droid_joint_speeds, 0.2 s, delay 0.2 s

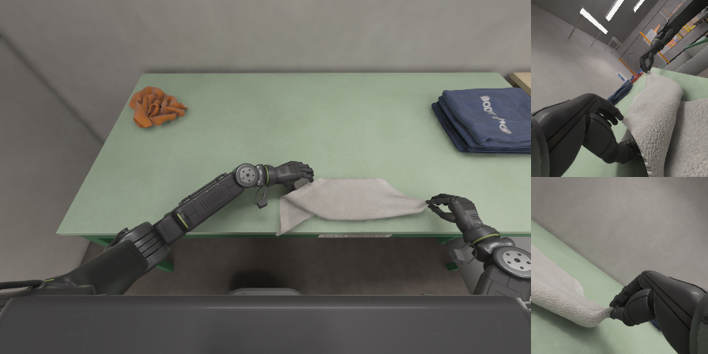R joints -20 16 48 98 92 -52 -65, 384 -481 857, 61 14 -78, 79 0 62, 0, tips 11 33 105, 19 43 106, 4 44 107, -11 39 102, -23 40 92. L joints 28 15 -55 82 88 -32 -62, 468 -119 835, 14 -56 -82, -20 79 -57, 44, tips 13 -11 104, 18 -67 105, 3 -68 105, -10 -68 102, -23 -69 91. Torso joints 755. Base. Head 0 57. Camera 122 -2 1411, 54 0 -84, 0 -100 0

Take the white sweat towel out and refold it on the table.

[0.00, 0.00, 0.00, 0.00, 0.00, 0.00, 0.00, 1.00, 0.000, 0.000, 0.000, 0.000, 0.000, 0.000, 0.000, 0.000, 0.000, 0.000, 0.000, 0.000, 0.000, 0.000, 0.000, 0.01, 0.01, 0.01, 0.01, 0.01, -0.01, 0.01, 0.62, 0.000, -0.010, 0.000, 0.000, 0.012, 0.000, 0.000, 0.013, 0.000, 0.000, 0.012, 0.000, 0.000, 0.017, 0.000, 0.000, 0.000, 0.000, 0.00, 0.00, 0.00]
